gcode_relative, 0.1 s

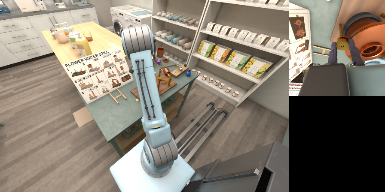R 532 -266 137, 0 0 -100, -85 -53 0, 27. Base. Camera 0 134 642, 51 -43 -75, -65 -76 0

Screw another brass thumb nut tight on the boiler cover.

G91 G1 X0.6 Y-2.8 Z0.0 A0.0 B0.0 C-12.0 S0.3
